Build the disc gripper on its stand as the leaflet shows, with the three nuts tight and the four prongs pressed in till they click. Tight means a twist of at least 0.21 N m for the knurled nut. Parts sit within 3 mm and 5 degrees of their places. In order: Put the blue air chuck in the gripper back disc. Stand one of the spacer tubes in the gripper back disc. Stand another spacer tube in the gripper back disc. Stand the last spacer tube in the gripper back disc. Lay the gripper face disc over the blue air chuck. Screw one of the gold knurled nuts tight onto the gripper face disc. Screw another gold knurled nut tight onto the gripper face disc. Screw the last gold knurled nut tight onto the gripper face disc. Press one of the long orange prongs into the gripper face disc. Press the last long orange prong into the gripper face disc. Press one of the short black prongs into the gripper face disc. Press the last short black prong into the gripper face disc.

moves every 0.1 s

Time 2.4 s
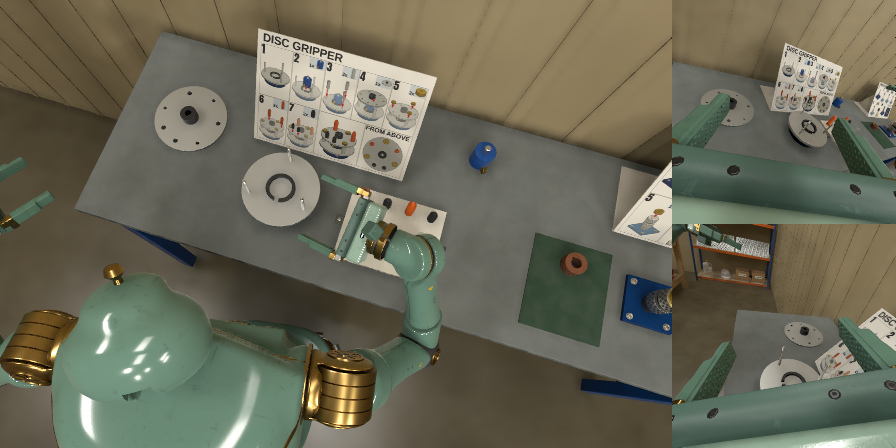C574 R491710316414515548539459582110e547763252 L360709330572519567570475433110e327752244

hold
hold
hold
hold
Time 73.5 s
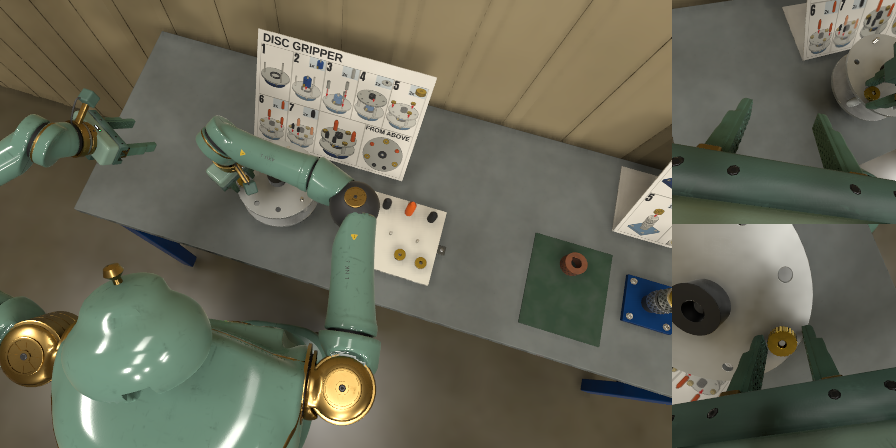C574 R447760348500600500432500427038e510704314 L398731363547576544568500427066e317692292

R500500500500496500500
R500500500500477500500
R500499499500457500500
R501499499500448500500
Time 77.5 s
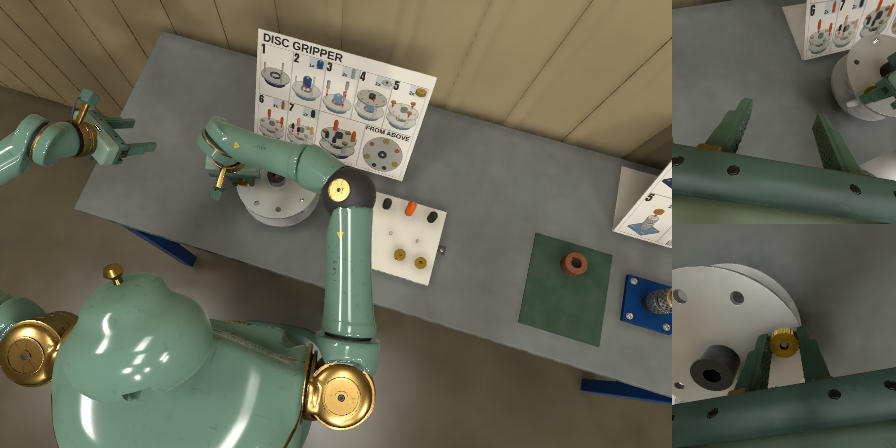C574 R447760348500600500401500514028e507686313 L398731363547576544568500427066e317692292

R500500500501554500500
R500500500501554500500
R500500500501553500500
R500500500501554500500
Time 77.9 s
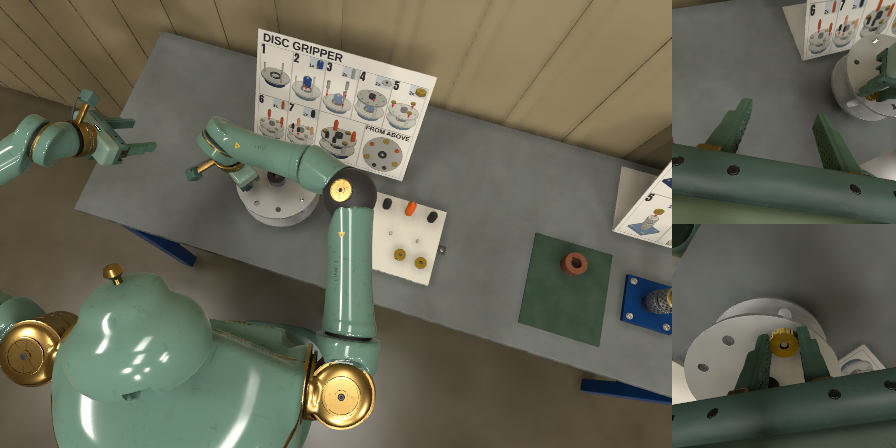C574 R447761348500600500444500583028e508688313 L398731363547576544568500427066e317692292

R501500500501553499500
R501500499501553499500
R501500499501553500500
R501500499501554500500
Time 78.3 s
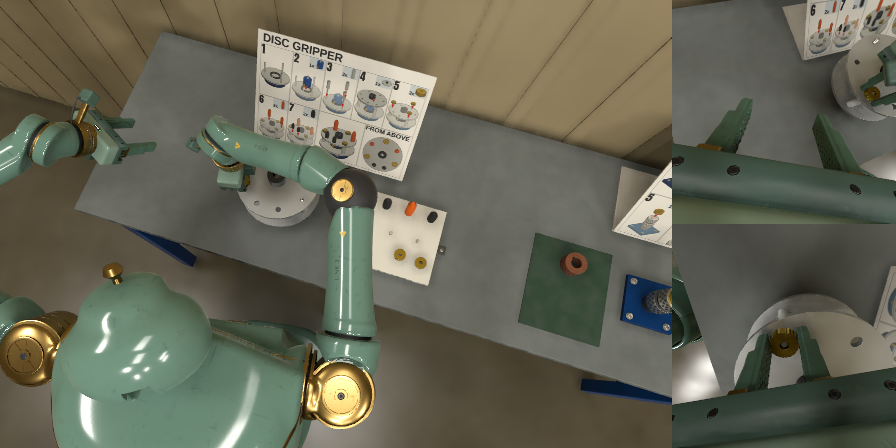C574 R447761349500600499521501598028e508689313 L398731364547576544568500427066e317692292

R501500499501554500500
R500500499501554500500
R500500498501554499500
R500500498501553499500e501508501
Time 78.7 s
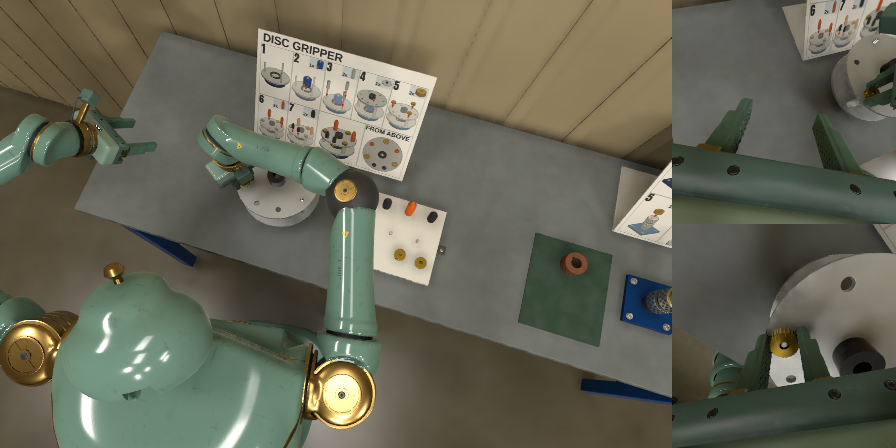C574 R447761349500600499586501550028e509691313 L398731364547576544568500427066e317692292

R500500498501553499500
R500500498501554499500
R500500498501554499500
R499500498501553499500
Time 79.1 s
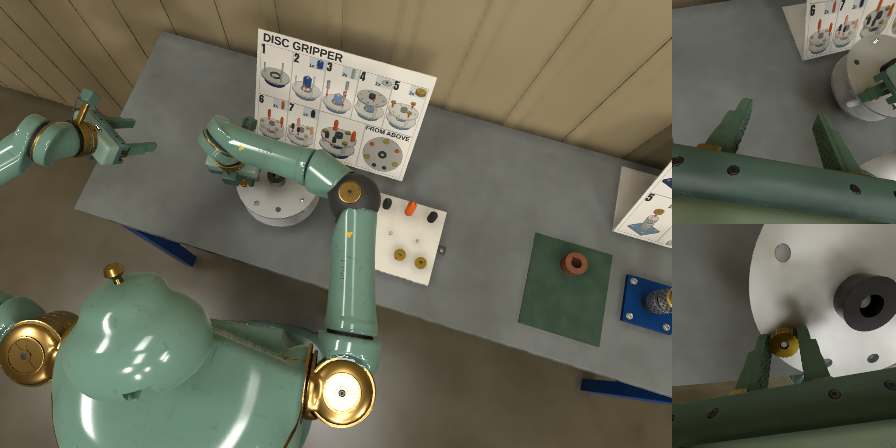C574 R447761349500600500596500471028e510694314 L398731364547576544568500427066e317692292

R499500498501553499500
R499500498501553499500
R499500498501553500500
R498500498501553500500
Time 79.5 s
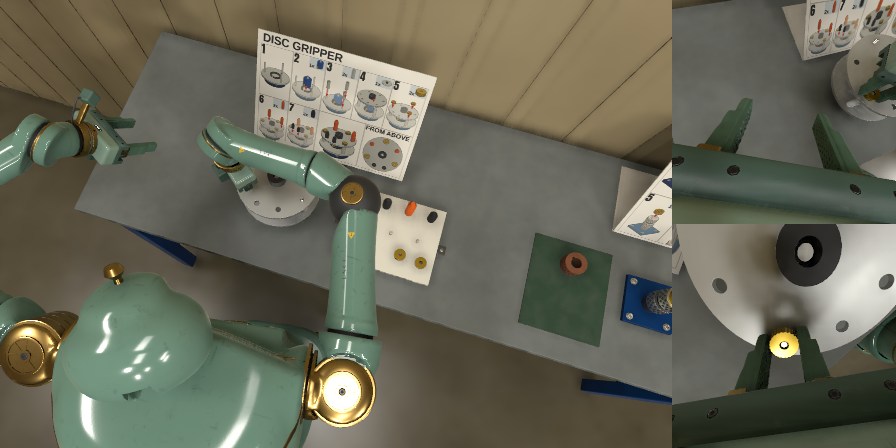C574 R448761349501600500544500410028e510697314 L398731364547576544568500427066e317692292

R498500498501553500500
R498500498501554501500
R498500499501554501500
R498500499501553501500
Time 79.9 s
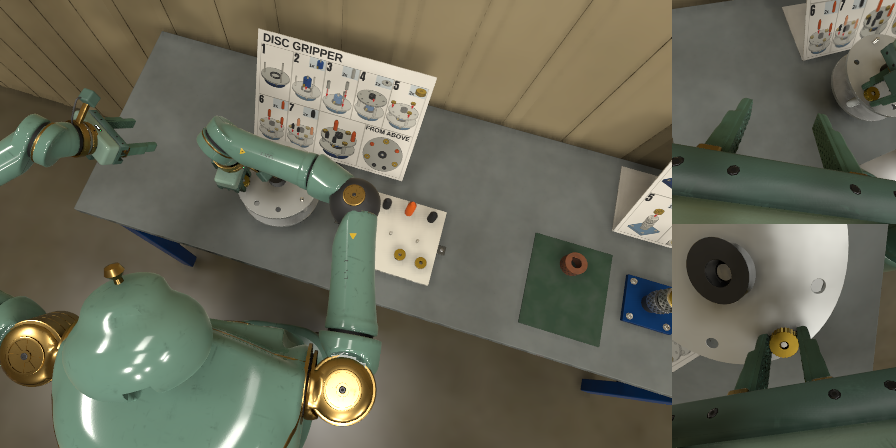C574 R448761349501600500464500407028e510700314 L399731363547576544568500427066e317692292

R498500499501549501500
R498500499501530501500
R498500499501511500500
hold
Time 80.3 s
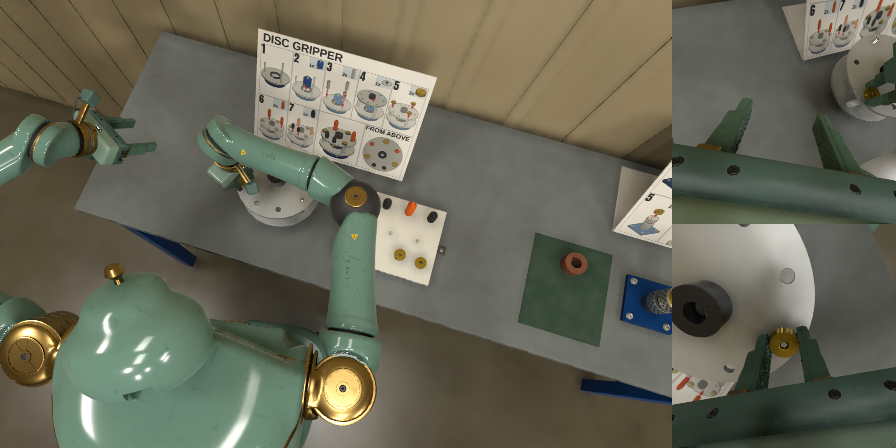C574 R448761348500600499432500427028e511703314 L399731363547576544568500427066e317692292

hold
R498500499501499500510
hold
R499499500501495500500
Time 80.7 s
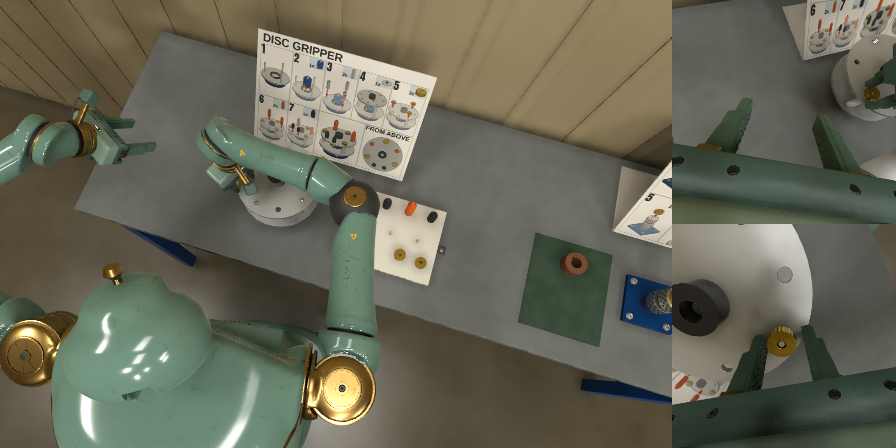C574 R447761348500600500433500426038e510703314 L398731363547576544568500427066e317692292

R500499500500476500500
R501500499499457500500
R501500500499448500500
R500499500499447500500
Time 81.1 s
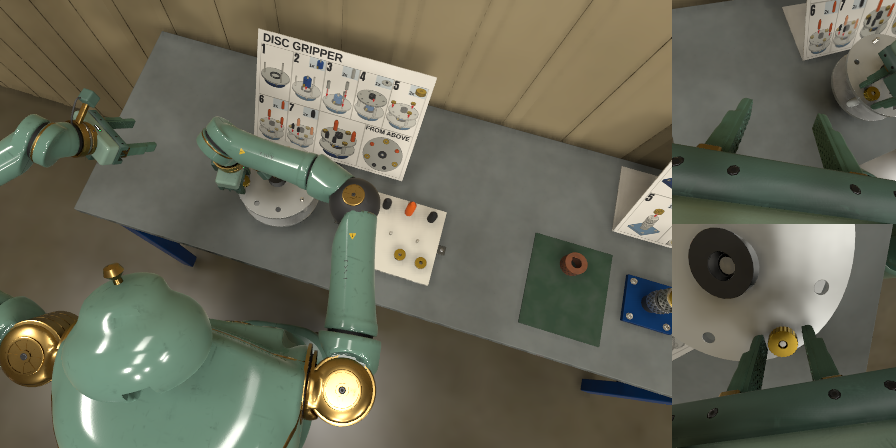C574 R447761349500600500491500400038e510700314 L398731363547576544568500427066e317692292

R500499499500447500500
R500499499500446500500
R501499500499446500500
R500499500499446500500
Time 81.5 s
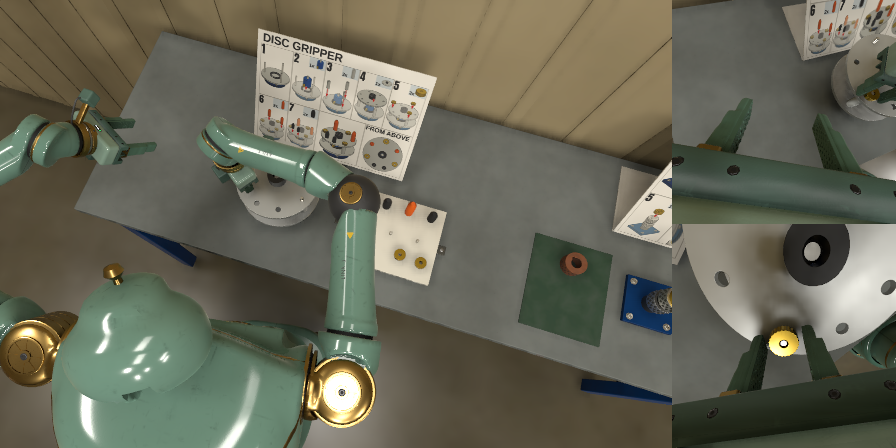C574 R447761348500600500567500426038e510696314 L398731363547576544568500427066e317692292

R500500499499447500500
R500499499499447500500
R500499500499446500500
R500500500500446500500e499498500
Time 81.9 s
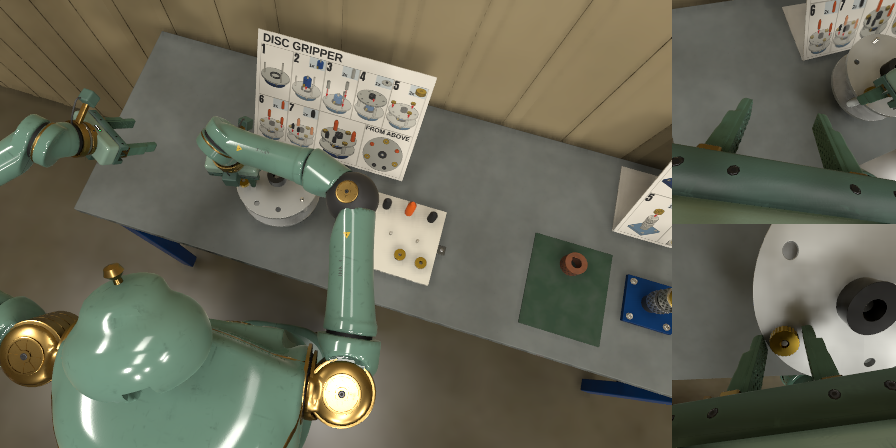C574 R447761349501600500600499499038e509693313 L398731363547576544568500427066e317692292

R500500500500447500500
R501500499499447500500
R500499499499447500500
R500499499499446500500
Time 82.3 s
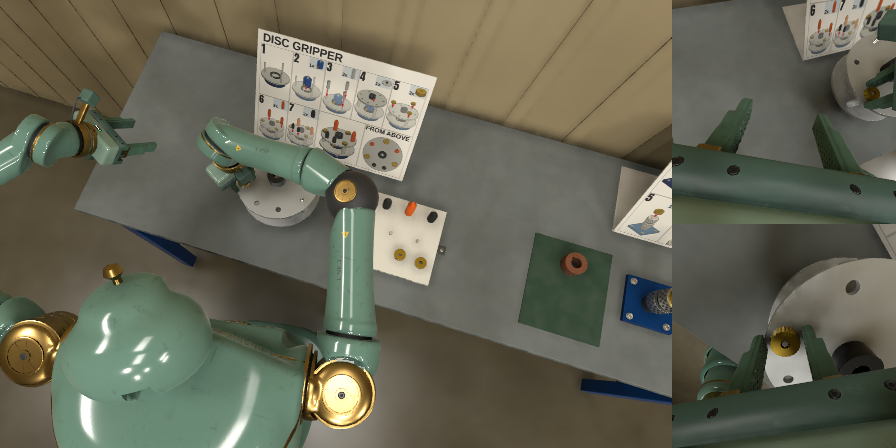C574 R447761348500600500569499572038e509691313 L398731363547576544568500427066e317692292

R500499500499447500500
R501500500499447500500
R501500500499446500500
R500499499499447500500
